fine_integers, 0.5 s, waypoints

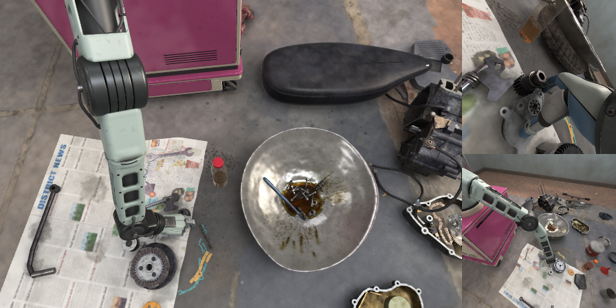R 864 -10 31, 13 -3 -99, -10 99 -4, 79, tips 12 -7 104, 20 86 105, 6 85 105, -8 34 55, -18 33 50. Camera 1017 154 1091, -34 4 -94, 11 99 0
86382,-1036,3058,-1520,30119,-520,7931,1247,-652,10437,1997,8572,10498,572,8505,10512,-795,3422,5506,-1782,3265,5027

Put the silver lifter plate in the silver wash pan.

86302,-929,2935,-1488,30098,-522,7060,1247,-102,10537,1997,8222,10598,568,8023,10512,-796,3423,5513,-1782,3265,4927
